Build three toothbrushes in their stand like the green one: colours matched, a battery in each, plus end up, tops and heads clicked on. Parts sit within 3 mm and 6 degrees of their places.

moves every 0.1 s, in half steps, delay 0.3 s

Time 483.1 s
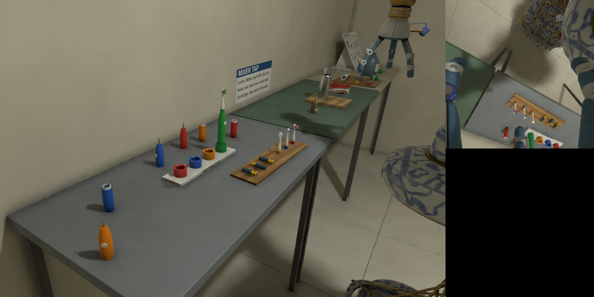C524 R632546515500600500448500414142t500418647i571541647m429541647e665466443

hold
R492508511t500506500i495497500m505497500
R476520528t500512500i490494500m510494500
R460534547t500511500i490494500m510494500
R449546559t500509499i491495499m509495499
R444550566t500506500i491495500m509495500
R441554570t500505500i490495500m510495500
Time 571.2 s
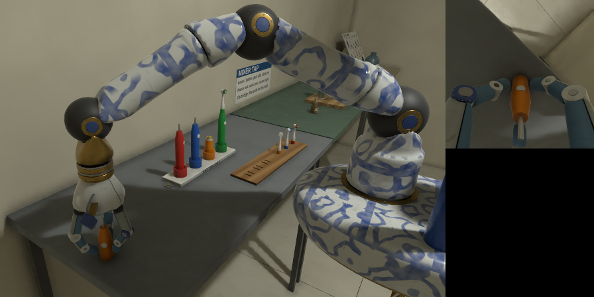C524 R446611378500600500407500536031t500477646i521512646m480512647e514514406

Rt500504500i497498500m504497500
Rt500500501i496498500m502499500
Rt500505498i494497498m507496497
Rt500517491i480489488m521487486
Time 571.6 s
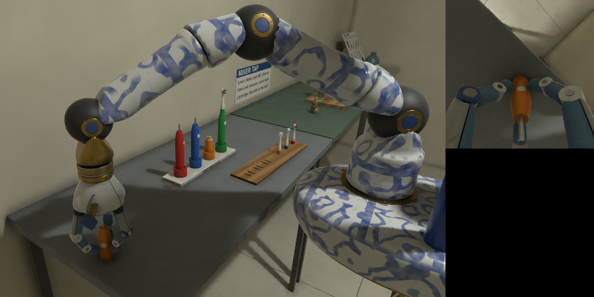C524 R446611378500600500407500536023t500481647i518510646m484510647e514514406

Rt500523487i474485482m528484480
hold
Rt500520488i475486483m526485482
Rt500520489
hold
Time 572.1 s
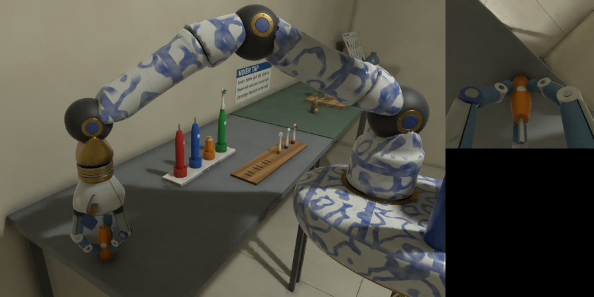C524 R446611378500600500407500536019t500483646i516509646m486509646e514514406

Rm525484482
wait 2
R501486504
R506474511502498500500
R517470528504494499500
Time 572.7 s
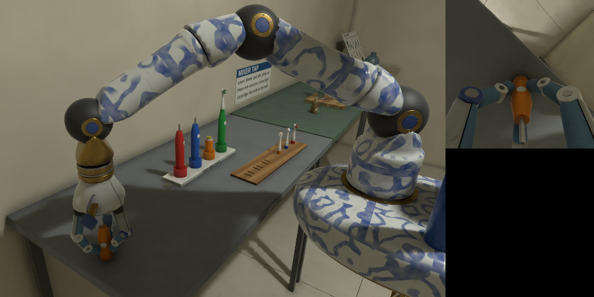C524 R446611378500600500407500536018t500484646i517509646m486509646e514514406

R525472548504492499500
R535472568505490497500
R543468582507488495500
R545466589507486495500t500521488i472486481m527483480
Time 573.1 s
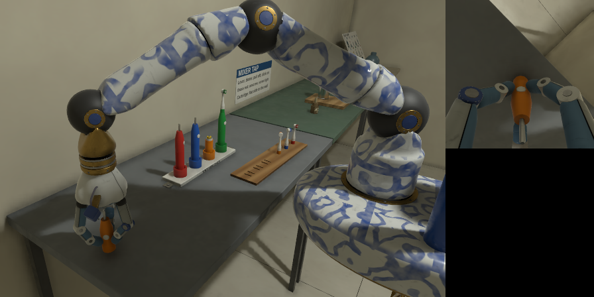C524 R448606380500600501406500534018t500484646i517509646m486509646e515510408

R549464591507486495500t500524486i469484478m530481477
R549464591509488496500t500526484i466483474m533480473
R549464591509488496500t500527482i465482472m534479471e545458540
R551464592507486495500
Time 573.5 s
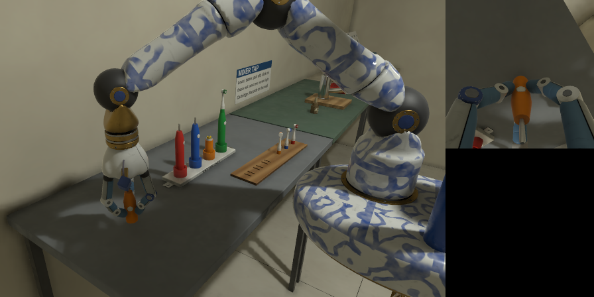C524 R456600397502600505403500526018t500484645i517509646m486509646e523499416

R551464592505486495500
R549464589505488495500
R551462590505490495500
R552460588505490497500
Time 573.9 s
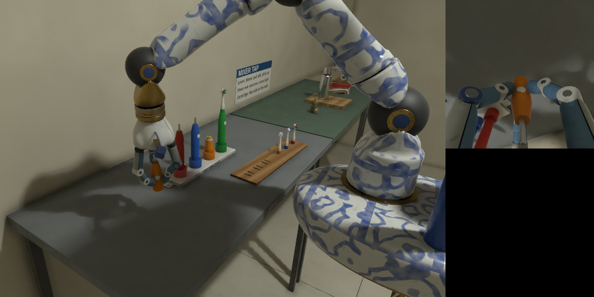C524 R467593417503599511401501516018t500485645i516509645m486509646e533489425

R552458588503490496500
R552458588501490496500
R549460589496488497500
R547464593494484499500
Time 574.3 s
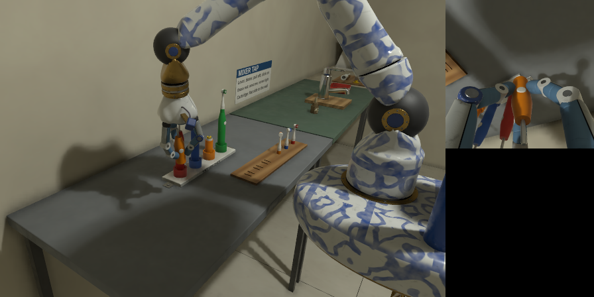C524 R478585436504599514400503508018t500485645i516509645m486509646e545481430

R540470596492480498500
R527486597490474498500
R514502595490468500500
R505516587489464502500e506526562
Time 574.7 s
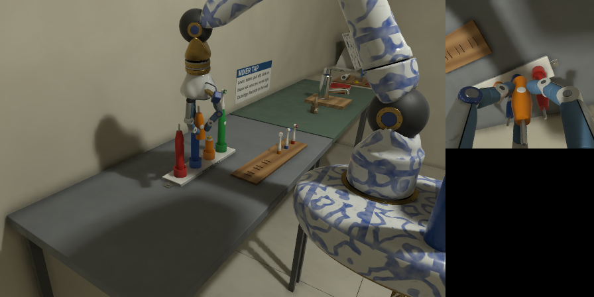C524 R489576455504599512400504498018t500485645i516509645m486509646e557476434

R499524577491464502500
R494532568493464503500
R493536556496466501500
R494536538498472502500
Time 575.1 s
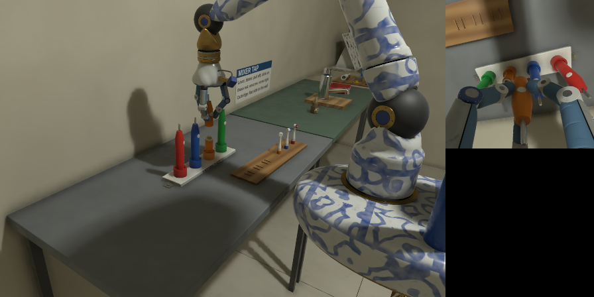C524 R493576474502600505403503475018t500485645i516509645m486509646e560479445

R496530520498480502500
R499518506t500524486i467483475m532480474
Rt500518490i473486482m526484481
R500500500502500500500i474487483m525484482
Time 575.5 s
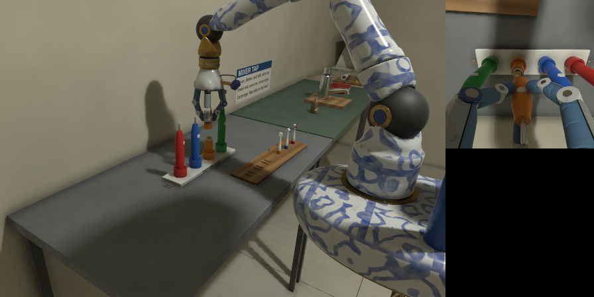C524 R492583486500600500412501453018t500485645i516509645m486509646e559487456

R500498500
R500500500i474487482
R504508499498506502500
R509516498496512501500
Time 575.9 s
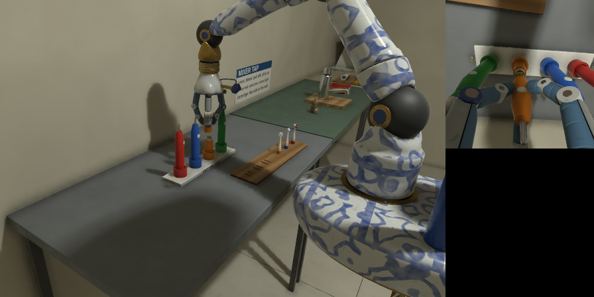C524 R492586487500600500414500449018t500484645i516509645m486509646e558488457

R508518500
R504518501
R502518500
R500518500
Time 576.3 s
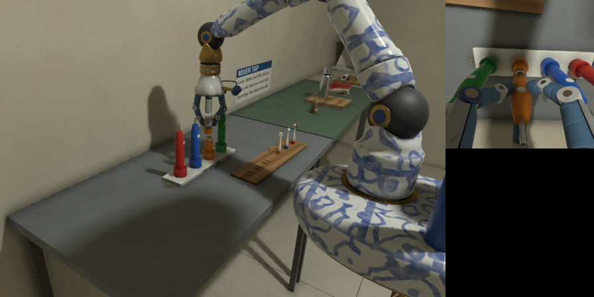C524 R493587487499600499412499452018t500484645i516509645m486509646e559488457

R500520498
R500522498
R500522500
R500528500t500521488i471485479m529483478
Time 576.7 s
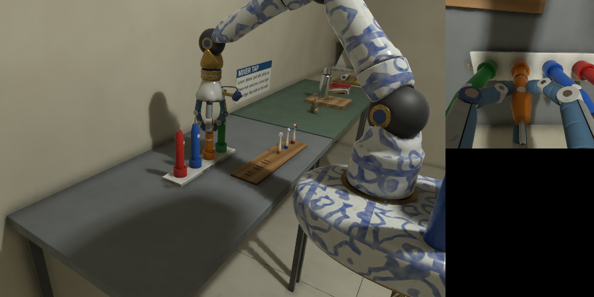C524 R493591487499600498412499453018t500484645i516509645m486508646e558489459

Rt500525485i469483478m532482475
Rt500527483i467481475m534480472
R500510500
R500496500
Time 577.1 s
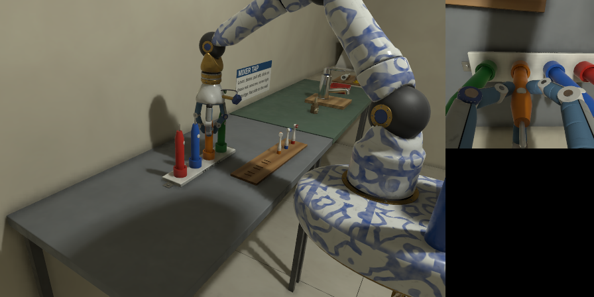C524 R493593487499600499412499453018t500484645i516509644m486509645e557490459

R500488500i466481474
R500482498
R500484498t500522487i471484480m529482478
Rt500519490i475487484m525484483
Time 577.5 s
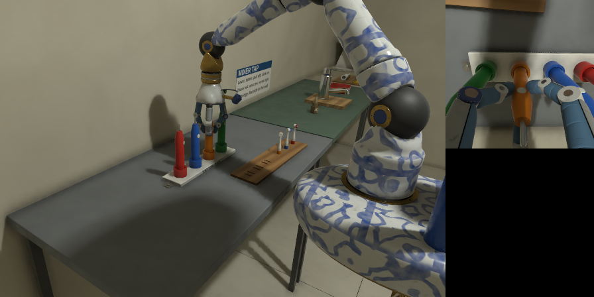C524 R493593487499600499411499454018t500485644i517509645m486509645e558490459

hold
hold
hold
R500508500
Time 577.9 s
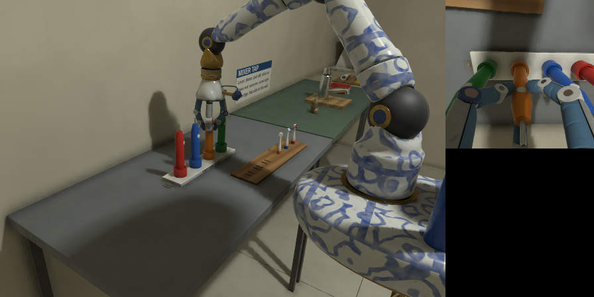C524 R493590487499600498412499453018t500484645i517509645m486509645e558489458

R500514500t500515492i480490489m520488488
R500512500t500505498i493496497m507496497
R500506500t500499500i501500500m499500500
Rt500499500i501501500m499500500
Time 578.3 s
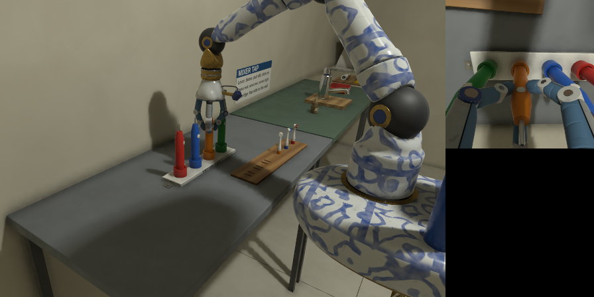C524 R493591487499600499412499453018t500484645i517509645m486509646e558489458

R500502500t500498500i501501500m499501500
Rt500498500i501501500m499501500
Rt500494500i504503500m494503500
Rt500493500i506504500m493504500
Rt500494501i505503501m494503500
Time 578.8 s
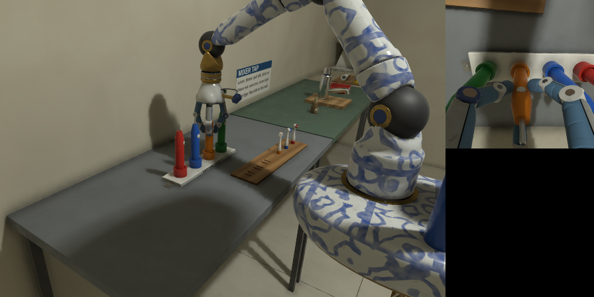C524 R493592487499600498412499453023t500482646i519510645m484510646e557490459

R500496500i502502501
R500476500
R500450500t500502500i498500500m502499500
R502426500t500503500i496498500m503498500
